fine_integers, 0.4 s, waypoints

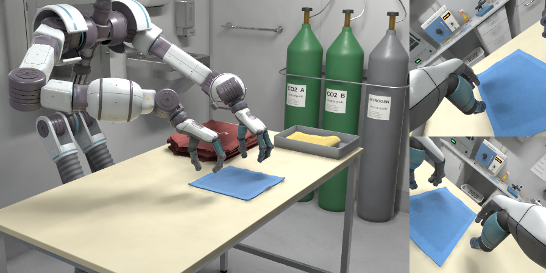R 807 -230 100, 11 3 -99, 97 22 12, 46, tips 21 25 153, 30 91 154, 6 92 154. L 834 16 75, 2 0 -100, -100 3 -2, 51, tips 21 -24 154, 30 -96 155, 6 -94 155. Base. Camera 1875 -1729 764, -56 78 -29, 81 58 0
80744,-23047,9969,19187,23958,1456,4638,2127,2479,15300,2995,9147,15432,568,9168,15424,83421,1647,7490,-21814,22400,-158,5054,2149,-2366,15371,2959,-9560,15498,599,-9359,15453,0,0,0

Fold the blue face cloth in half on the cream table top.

83093,-19887,9148,21561,22436,452,4592,2143,2463,15301,2999,9176,15434,564,9246,15432,83722,1702,8739,-21911,22304,-157,4428,2149,-2522,15372,2957,-9122,15498,601,-9124,15452,1,2,0
